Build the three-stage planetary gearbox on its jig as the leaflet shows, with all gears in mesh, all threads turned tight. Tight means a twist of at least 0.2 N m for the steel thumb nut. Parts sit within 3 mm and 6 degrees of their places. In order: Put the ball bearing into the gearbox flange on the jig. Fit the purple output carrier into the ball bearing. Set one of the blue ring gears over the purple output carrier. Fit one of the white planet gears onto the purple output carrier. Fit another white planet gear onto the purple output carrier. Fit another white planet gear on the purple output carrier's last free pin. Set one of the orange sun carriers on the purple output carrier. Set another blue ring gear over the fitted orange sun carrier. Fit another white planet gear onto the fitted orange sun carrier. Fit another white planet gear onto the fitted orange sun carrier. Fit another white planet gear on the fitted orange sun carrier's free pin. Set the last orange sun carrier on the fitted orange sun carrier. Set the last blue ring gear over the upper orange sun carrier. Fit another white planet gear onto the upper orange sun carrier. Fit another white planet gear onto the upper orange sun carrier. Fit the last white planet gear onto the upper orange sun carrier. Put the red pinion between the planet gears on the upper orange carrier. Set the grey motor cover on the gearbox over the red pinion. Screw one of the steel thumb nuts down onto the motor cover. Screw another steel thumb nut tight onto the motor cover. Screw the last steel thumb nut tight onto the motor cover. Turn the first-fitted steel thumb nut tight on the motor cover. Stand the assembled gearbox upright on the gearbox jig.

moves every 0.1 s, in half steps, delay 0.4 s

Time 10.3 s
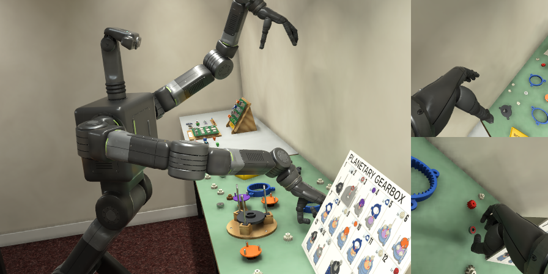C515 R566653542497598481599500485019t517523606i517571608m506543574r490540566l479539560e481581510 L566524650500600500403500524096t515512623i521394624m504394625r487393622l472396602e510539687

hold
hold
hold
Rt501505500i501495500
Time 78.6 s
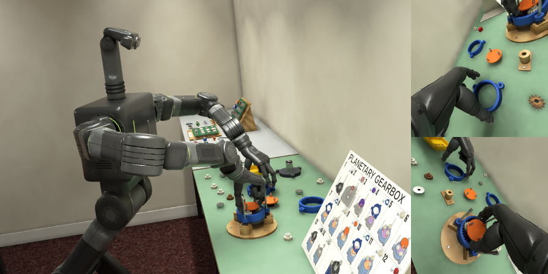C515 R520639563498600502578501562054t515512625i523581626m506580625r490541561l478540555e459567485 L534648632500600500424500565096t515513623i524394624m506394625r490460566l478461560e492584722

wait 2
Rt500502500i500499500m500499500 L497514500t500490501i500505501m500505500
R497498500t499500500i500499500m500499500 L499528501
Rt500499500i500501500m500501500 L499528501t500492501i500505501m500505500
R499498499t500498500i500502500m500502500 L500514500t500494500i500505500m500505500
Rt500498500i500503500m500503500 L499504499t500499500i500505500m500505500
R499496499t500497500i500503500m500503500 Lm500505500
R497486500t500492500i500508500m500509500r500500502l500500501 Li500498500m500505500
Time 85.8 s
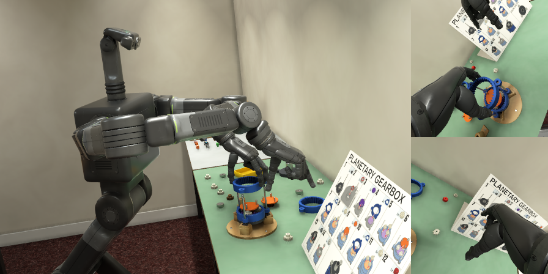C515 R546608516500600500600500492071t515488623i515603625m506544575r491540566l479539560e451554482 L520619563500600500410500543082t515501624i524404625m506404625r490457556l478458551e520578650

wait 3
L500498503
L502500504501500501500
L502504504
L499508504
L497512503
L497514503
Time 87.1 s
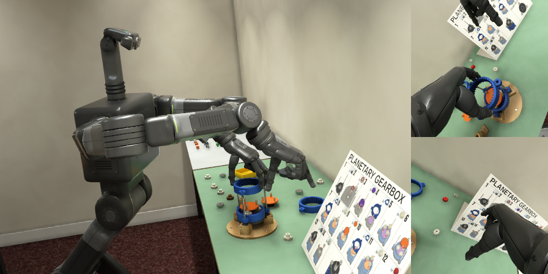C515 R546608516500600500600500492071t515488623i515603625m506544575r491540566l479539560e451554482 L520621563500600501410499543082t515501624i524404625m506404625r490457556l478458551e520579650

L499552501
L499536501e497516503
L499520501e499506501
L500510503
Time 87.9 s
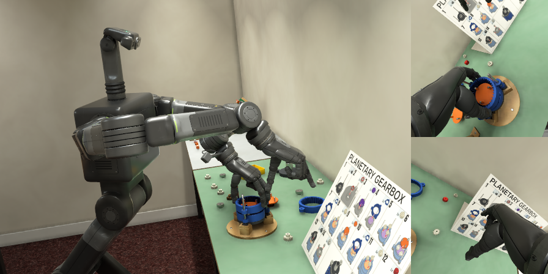C515 R546608516500600500600500492071t515488623i515603625m506544575r491540566l479539560e451554482 L520636563500600501410499544082t515501624i524404625m506404625r490457556l478458551e518587651

R497494503t500511501i500489501 L497496503t500499500i500499500m500500501
Rt500511501i500489500 Lt500501500m500499500
R499496504t500512500 Lt500501500i500498500m500498500
R499504507500502500500t500512500i500493499 L499496501t500502500i500498500m500498499
R497514511499504499500t500512500i500489500 L499494501t500502500i500497500m500497500
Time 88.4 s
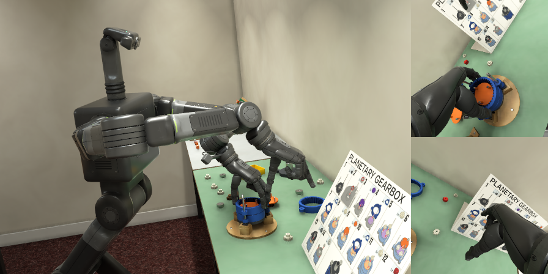C515 R546608516500600500600500492069t515489623i515601625m506544575r491540566l479539560e451554482 L520637563500600501410499543082t515501624i524404625m506404625r490457556l478458551e518587651

R496522518499508499500t500513500i500487500 L499486501t500508499i500494499m500492500r500500503l501502502
R496530524499510499500t500511500i500488500 L500472503t500508499i500494499r500501504l501503503
R496534530500514500500t500510500i500494500 L502448504r500502507l500502505
R496538533500518497500t500507500i500495500 L507426510l500501504
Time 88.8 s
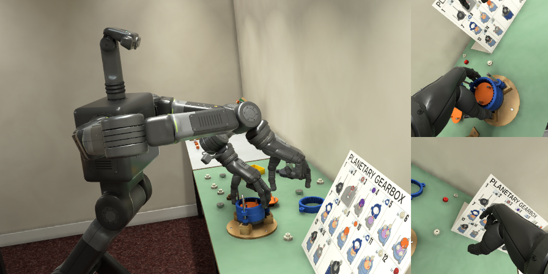C515 R546608516500600500600500492050t515502624i515590625m506544575r491540566l479539560e451554482 L520637563500600501410499543086t515503624i524402625m506402626r490457556l478458551e518587651

R496538533500520497500t500502500i500496500 L530414526r499500504e509452525
R495538531500522497500t500502500 L558418547500498500500r500500502l501500502e510452551
R496536530499522499500t500503499i500495499m500500499l500500499e529506519 L583448566r500500502e506470575
R496540530499524499500t500501500i499499500m501500500l500500499 L599486579497496500500l500500502e499492585
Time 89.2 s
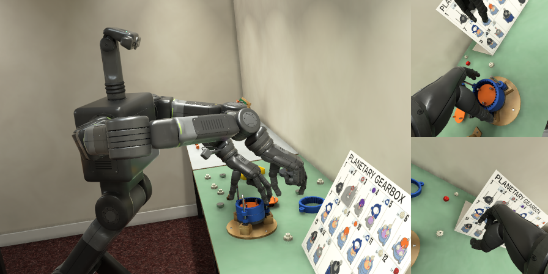C515 R545614520500600500599499485026t515518624i515575625m506544575r491540566l479539560e453555483 L521632563500600501410499543096t515512623i524394624m506394626r490459560l479461554e519585651

R498538531499524499500t500504499i500496499m500500499 L604514586l500500502
R496538530500522497500t501509498i501491498m500500497r500500498l500500498 L597524590500496500500r500501501
R493540527500522497500t500499500i500501500m500500501r499500500l500500501 L588530596
R493540524499522499500t500497501m500500501l500500501 L581528600499498499500
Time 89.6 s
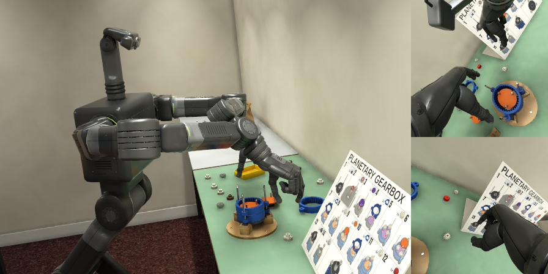C515 R545622526502600499595498470021t515522624i516571625m506543574r491540566l479539560e458558486 L531617571500600501410499543096t515512623i524394624m506394625r490459564l479461558e520576660

R496542524499522499500 L573528609499496499500e475510587
R498544523499520499500r500500501 L565528615e471506583
R498544520499518499500 L556528621e466506581
R496542516499514499500 L548528621500498500500e462506577
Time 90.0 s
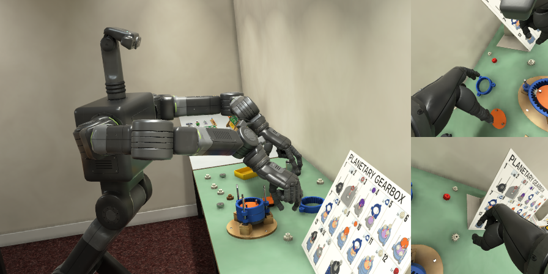C515 R545631531503600499589496455011t516528623i516565624m506543572r490540565l479539558e465561491 L551621589499600501409499541096t515512623i524394624m506394625r490460566l479461559e519579677

R497536509499510499500 L540526608e463504567
R497526503 L533518590500498497500
R496516499 L523514563501498499500
R497508497 L514508541
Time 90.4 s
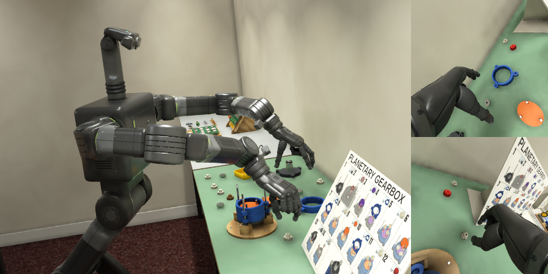C515 R544640536504600497582495443020t515523624i515571625m506543574r490540566l479539560e471566496 L566627611500600500408500539096t515512623i524394624m506394625r490460566l479461559e513581695

L506502520
hold
hold
hold
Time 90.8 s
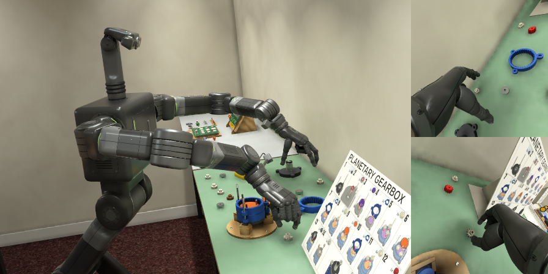C515 R544646537504600496579494439020t515523624i515571625m506543574r490540566l479539560e473569498 L573632630500600500407500538096t515512623i524394624m506394625r490460566l479461559e507581706

hold
hold
R499496499 L497496494
hold
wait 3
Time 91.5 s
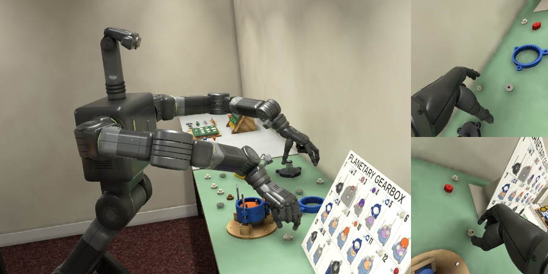C515 R544647537504600496579494439020t515523624i515571625m506543574r490540566l479539560e473570498 L574633633500600500407500538096t515512623i524394624m506394625r490460566l479461559e506582707

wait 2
R496512502t500506500i500496500
R496526502500502500500
R496530502
R497522500t500504500i500496500
R497512500t500504500i500496500
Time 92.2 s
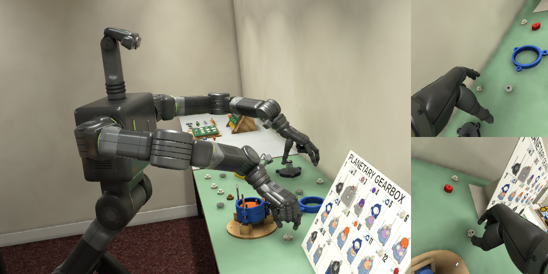C515 R544646537504600496579494439020t515523624i515571625m506543574r490540566l479539560e473569498 L574633632500600500407500538096t515512623i524394624m506394625r490460566l479461559e506582707

R497506500t500504500i500496500
Rt500504500i500496500
Rt500504500i500496500
Rt500504500i500496500
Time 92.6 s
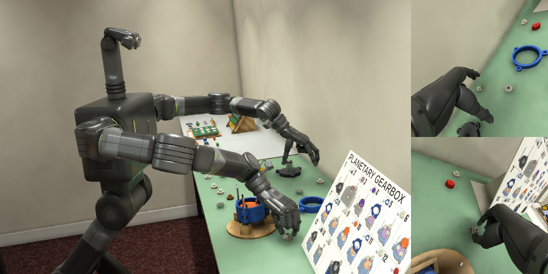C515 R544652537504600496579495439011t515529624i515566625m506543574r490540566l479539560e474572499 L574633632500600500407500538096t515512623i524394624m506394625r490460566l479461559e506582707

Rt499504500i500495500
Rt500505500i500501500
Rt500503500i500501500
Rt501504498i501494498r500500499 L499498499
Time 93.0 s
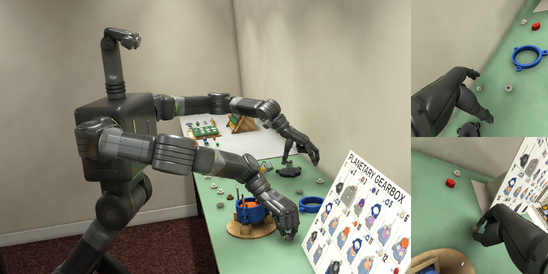C515 R544653537504600496579494439004t515534625i516562625m506543574r490540566l479539560e474573499 L574633632500600500407500538096t515512623i524394624m506394625r490460566l479461559e506582707

Rt501506497i502489497m500500497r500500497l501500497
R499496499
R499490499i501492498m500500497r500500497
R499484499t501507498m500500497r500500497l500500497
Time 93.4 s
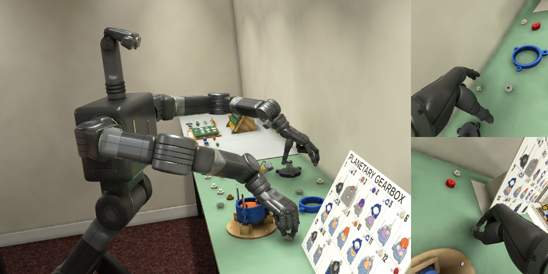C515 R544652537504600496579495439001t515537625i515563626m506543574r490540566l479539560e474573499 L574633632500600500407500538096t515512623i524394624m506394625r490460566l479461559e506582707

R497480500m500500497
Rm500500497r500500497
Rm500500497r500501497l501501498
hold
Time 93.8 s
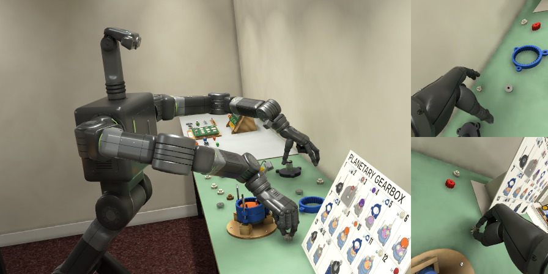C515 R544652537504600496579495439001t515536624i516559625m506544571r490540563l479539557e474573499 L574633632500600500407500538096t515512623i524394624m506394625r490460566l479461559e506582706

Rm500500497l500501498
hold
Rm500501498r500501499l500501499 Li499500500m500501500
Li497500500m499515500
Li494500500m499541487
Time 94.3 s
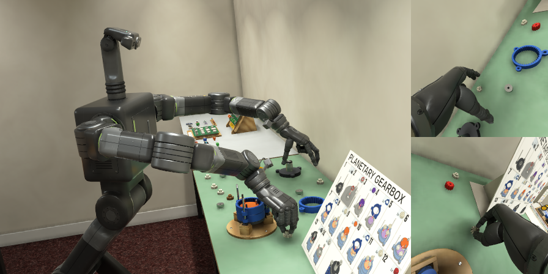C515 R544650537504600496579495439001t515536624i516559625m506544566r490540559l479540553e474572499 L574633632500600500407500538096t515512623i524394624m506394625r490460566l479461559e506582706

Li493500499m500555464
Lm501545452
R499496499 Li497500500m502521463
hold
Lm500501494
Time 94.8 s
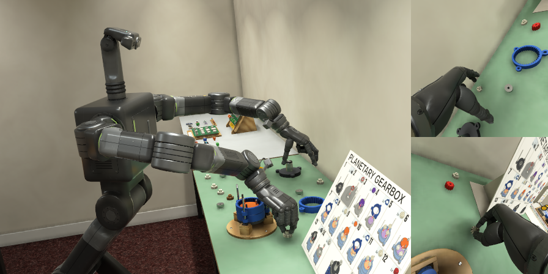C515 R544650537504600496579495439001t515536624i516559625m507545564r490541558l479541552e474572499 L574633632500600500407500538094t515512623i521394624m505412624r490460566l479461559e506582706

hold
R497488500 Lt500495502i499510502
R497468500 L497496500t500489501i499511501
R492446509501500499500 Lt500489501i500511501
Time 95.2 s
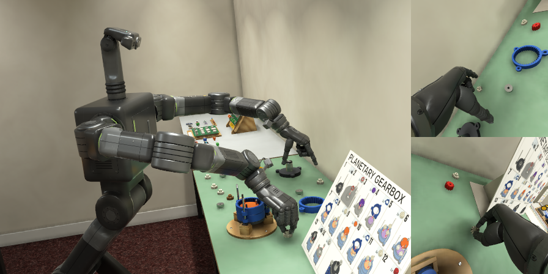C515 R544650537504600496579495439001t515536624i516559625m507545564r490541558l479541552e474571499 L574633632500600500407500538072t515512623i516394624m506456577r490460566l479461559e506582706

R481428526 Lt500488500i500511500
R463418550501502499500 L499496499t500488500i500512500
R446416573501502499500 Lt500488500i500512500
R437428586503502500500 Lt500488500i500511500
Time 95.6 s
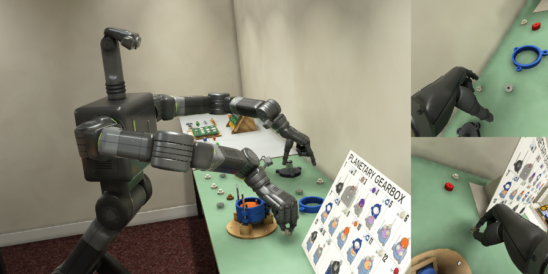C515 R544647537504600496579495439001t515536624i516559625m507545564r490541558l479541552e473570498 L574633632500600500407500538063t515507624i515403626m506456574r490460566l479461559e506582706

R434440589503502500500e525460541 Lt500489500i500512500
R442466578e528476543 Lt500490500i500505500
R459500557 Lt500492500i500505500
R475522532 Lt500499499i500505499
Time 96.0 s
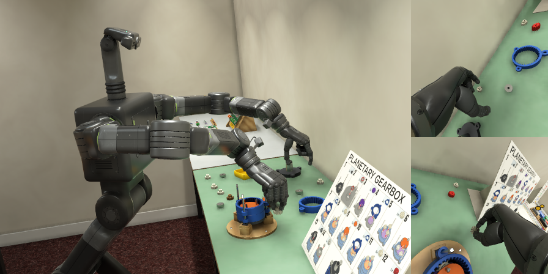C515 R538632546506600498578494438001t515536624i516559625m507545564r490541558l479541552e473562499 L574632632500600500407500538040t515492624i515417625m506456574r490460566l479461559e506581706

R489520512 Lt500501500i500503500
R496510502 Lt500501500
Lt501493499i501506499m500500499r500499499l500500499
Lt500498500i500501500m500500501r500499500l501500500
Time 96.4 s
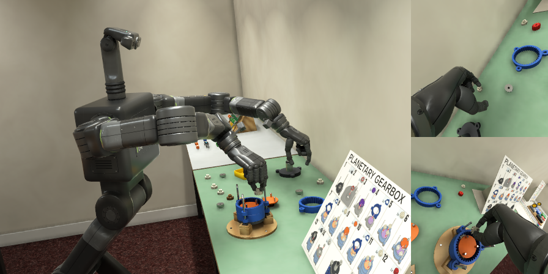C515 R527625562506600498578494437001t515536624i516559625m507545564r490541558l479541552e478558506 L574633633500600500407500538024t515480624i515426626m506457574r490460566l479461559e506582706

Lt500497500i500503500m500500501
Lt500501501i500497501r500500501l500500501
Li500498500
L504500501
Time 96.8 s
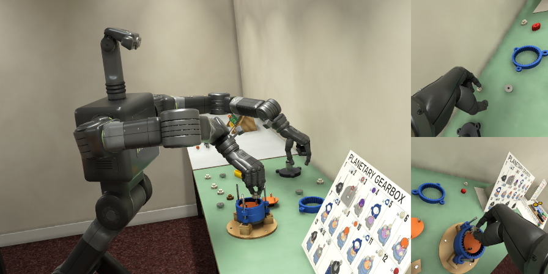C515 R526628564506600499578495437001t515536624i516559625m507545564r490541558l479541552e480560508 L574632632500600500407500538021t515479624i515430625m506457574r490460566l479461559e506582706

L518504504499498499500
L538510509
L557514513498496496500
L567524517498494493500
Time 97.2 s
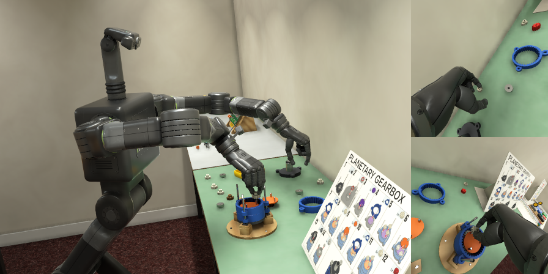C515 R526628564506600499578495437001t515536624i516559625m507545564r490541558l479541552e480560508 L574632632500600500407500538019t515477625i516429625m506457574r490460566l479461560e506582706

L568536518498492493500
L554544516497492494500
L531546508e508514480
L511538503500498497500e504512487
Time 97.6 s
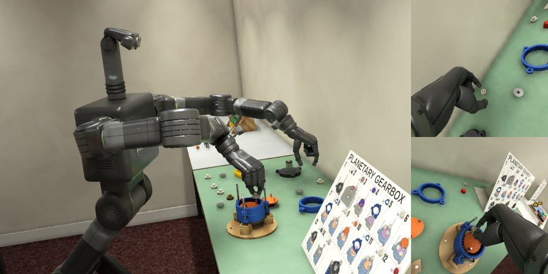C515 R526628564506600499578495437001t515536624i516559625m507545564r490541558l479541552e480560508 L583635635501600499407502536020t515478625i516429625m506457575r490460566l478461560e507583704

L501520501
L497508500
hold
Rt502507499r499501499
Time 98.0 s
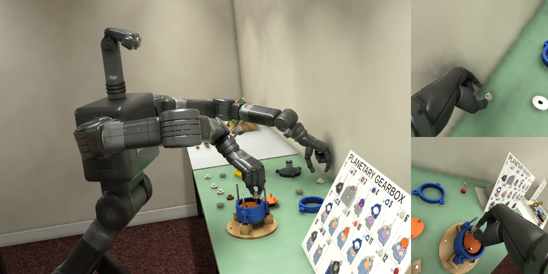C515 R526628564505600499578495437001t515536624i516559625m507545564r490541558l479541552e480560508 L593645637504600498405504532020t515478625i516429625m506457575r490460566l478461560e510587699

hold
hold
R496502499499494499500 L497496497
R496504499499488499500
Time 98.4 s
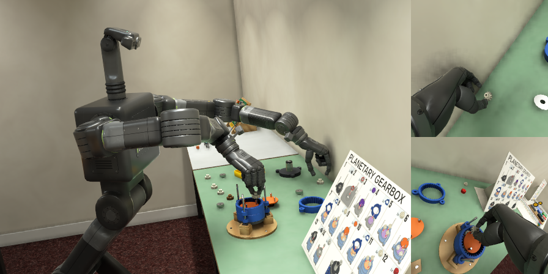C515 R526628564506600499578495437001t515536624i516559625m507545564r490541558l479541552e480559508 L593647638505600498405505532020t515478625i516429625m506457575r490460566l478461560e510588698

R496508499
R497510497500496500500
R499512499
R501510499
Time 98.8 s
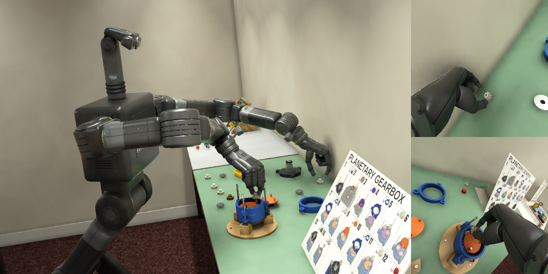C515 R526628564506600498579494439001t516536625i516559626m507545564r490542557l479541552e480560508 L593647637505600498405505532020t515478625i516429625m506457575r490460566l478461560e510588698

R500510500
R499512499
R499512499
R499510499
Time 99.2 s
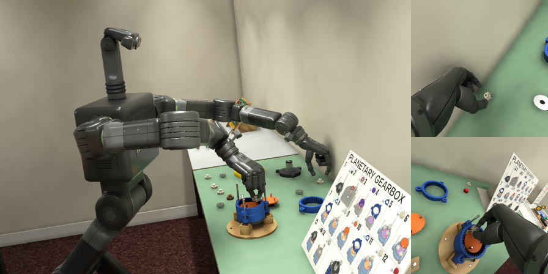C515 R526631564506600498581494442001t517536625i516559626m507545564r490542557l479541552e479561507 L593647637505600498405505532020t515478625i516429625m506457575r490460566l478461560e510588698

Rt500507498
hold
R497500497
hold
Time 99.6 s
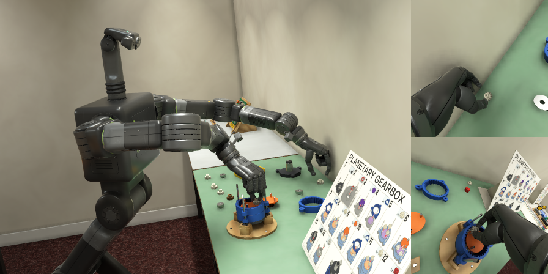C515 R526633564506600498581494442001t516536625i516559626m507545564r490542557l479541552e480562507 L593647637505600498405505532020t515478625i516429625m506457575r490460566l478461560e510588698

hold
Rt500504499i501496499 L496512499t500494500i500504500
R497498497t500499500i500499500 L496524499
Ri500501500 L496528499t500494500i500504500
R499498499t500498500i500502500 L497520500t500495500i500504500
